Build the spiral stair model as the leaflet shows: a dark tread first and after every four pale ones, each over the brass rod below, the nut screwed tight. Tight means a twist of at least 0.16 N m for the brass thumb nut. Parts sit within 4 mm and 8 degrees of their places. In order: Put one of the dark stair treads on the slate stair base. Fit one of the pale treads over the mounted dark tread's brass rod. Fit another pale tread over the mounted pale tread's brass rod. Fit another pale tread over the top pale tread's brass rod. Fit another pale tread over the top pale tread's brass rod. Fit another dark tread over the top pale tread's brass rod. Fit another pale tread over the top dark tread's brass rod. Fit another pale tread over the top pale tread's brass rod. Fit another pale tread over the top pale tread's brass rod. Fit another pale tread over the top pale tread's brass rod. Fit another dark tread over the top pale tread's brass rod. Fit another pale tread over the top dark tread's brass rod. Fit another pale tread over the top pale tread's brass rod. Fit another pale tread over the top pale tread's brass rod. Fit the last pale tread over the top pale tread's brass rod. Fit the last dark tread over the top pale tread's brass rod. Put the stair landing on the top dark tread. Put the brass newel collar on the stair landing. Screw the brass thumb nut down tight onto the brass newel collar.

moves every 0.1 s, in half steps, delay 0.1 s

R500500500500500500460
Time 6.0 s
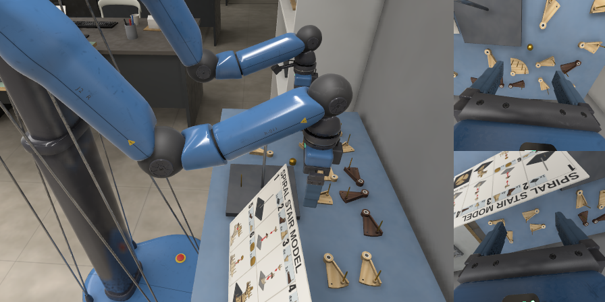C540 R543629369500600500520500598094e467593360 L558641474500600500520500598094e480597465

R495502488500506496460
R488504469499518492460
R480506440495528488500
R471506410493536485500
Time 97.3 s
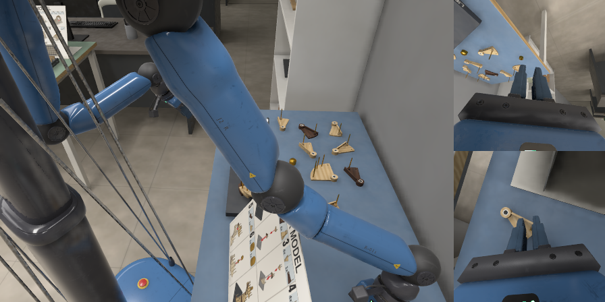C540 R562694315455586478456500590016e523603346 L461657491538585536431500573016e381616415

R500510500
R500502500
hold
hold
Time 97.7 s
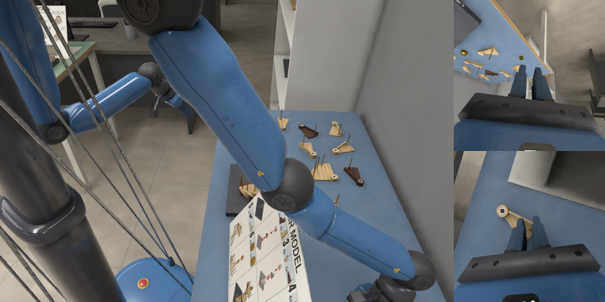C540 R562696315455587478456500590016e524602346 L461657491538585536431500573016e381616415

R500500500500500500484
hold
hold
hold
hold
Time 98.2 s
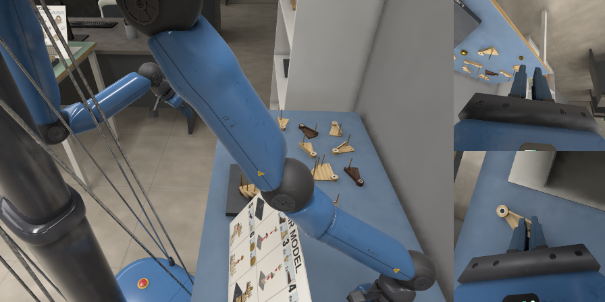C540 R562696315455587478456500590003e524602346 L461657491538585536431500573016e381616415

hold
R500496500
R500476500
R501454504500504500500
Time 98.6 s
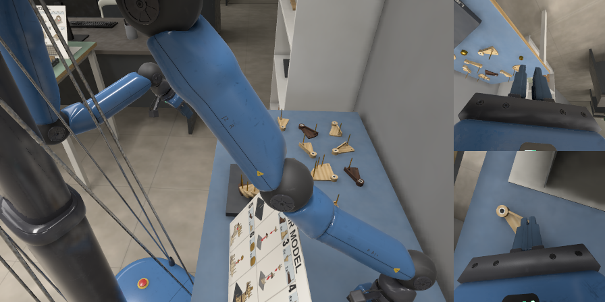C540 R563693315455587478456500590003e522603347 L461657491538585536431500573016e381616415

R511442519500522500500
R523442538501542502500
R533456554501556502500
R539472564501562502500
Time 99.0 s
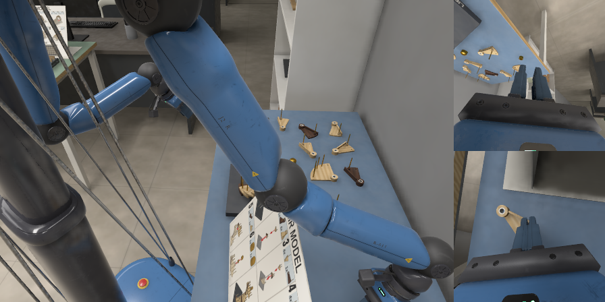C540 R567683323451587491483500599003e524602347 L461657491538585536431501573016e381616415

R541480568501564504500
R537484571501564502500
R534484575499566503500
R530484574499566503500
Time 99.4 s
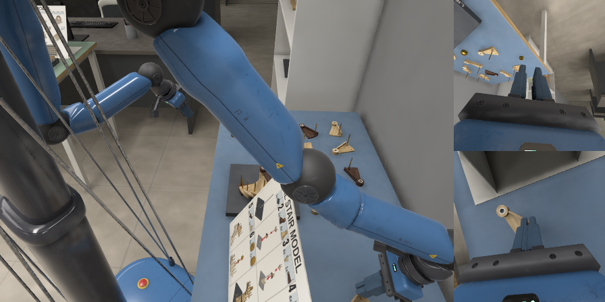C540 R575679339450585515531501595003e533595346 L461657491538585536431500573016e381616415

R530482574500564500500
R527482577500564500500
R522478577500566500500
R518476577500566500500
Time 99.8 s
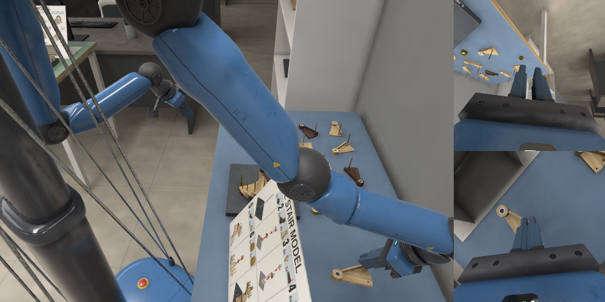C540 R581675355463586536573502569003e528600349 L461657491538585536431500573016e381616415

R512474577499564498500
R508470578499562498500
R501466577499562498500
R497460576501562497500
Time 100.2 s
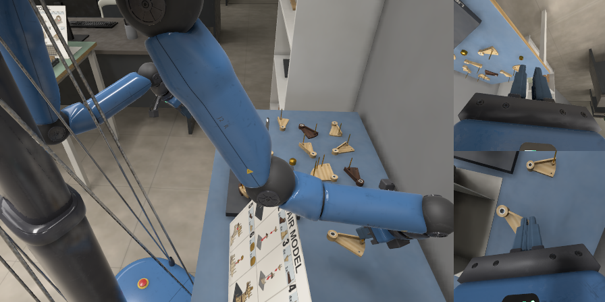C540 R583668372485587547596502527003e513609354 L461657491538585536431500573016e381616415

R488454575501558497500
R479450574501556497500
R469444571501552497500
R460438570502544499500
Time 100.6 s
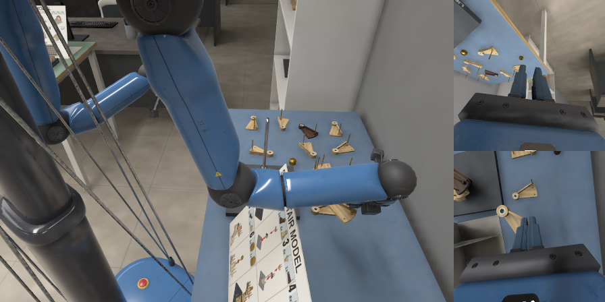C540 R577655390510587549598500480003e494615359 L461657491538585536431500573016e381616415

R451432568502530499500
R443428564500516500500
R435426561
R429426556
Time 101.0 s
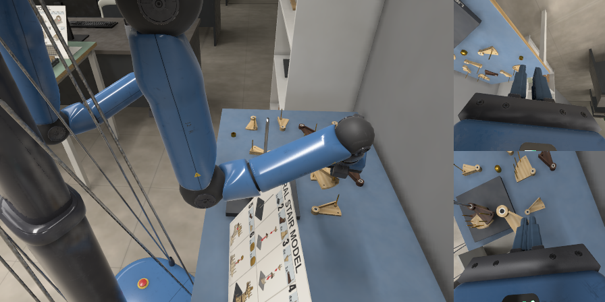C540 R566641403516587547595499469003e483616360 L461657491538585536431500573016e381616415

R427424549
R423422544
R419424539
R422428536
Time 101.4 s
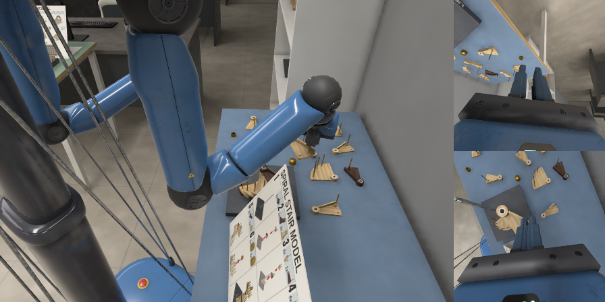C540 R549624413516587547595499469003e477616359 L461657491538585536431500573016e381616415

R438442528
R455460517
R478480508
hold
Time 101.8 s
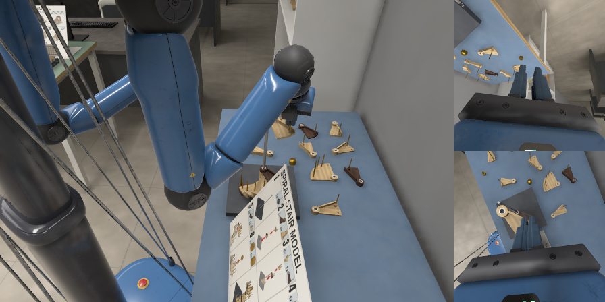C540 R538615417515587547595500470003e477616359 L461657491538585536431500573016e381616415

R500500500
hold
R499500503
R499500515502500499500
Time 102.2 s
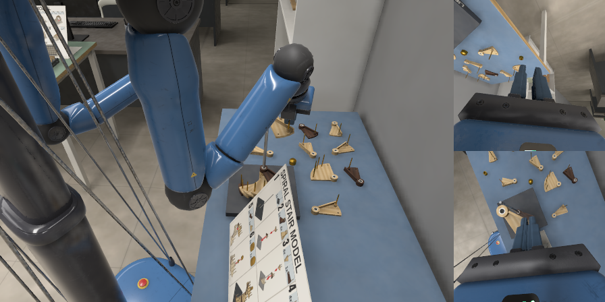C540 R538615417515587547595500470003e477616360 L461657491538585536431500573016e381616415

R498500529
R497502531
R499506526
R500506517
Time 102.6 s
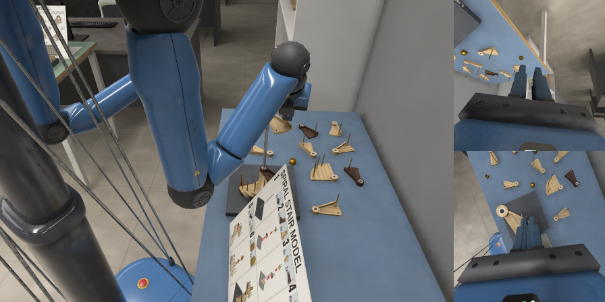C540 R538616424515586548595500470003e479616361 L461657491538585536431500573016e381616415

R499506509
R499510503
R500512500
R500514500
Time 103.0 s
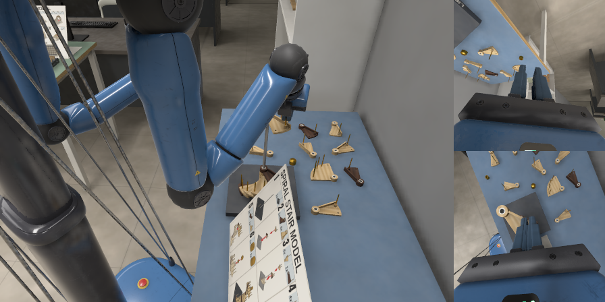C540 R538618425515586548595500470003e478616360 L461657491538585536431500573016e381616415

R500514500
hold
hold
hold
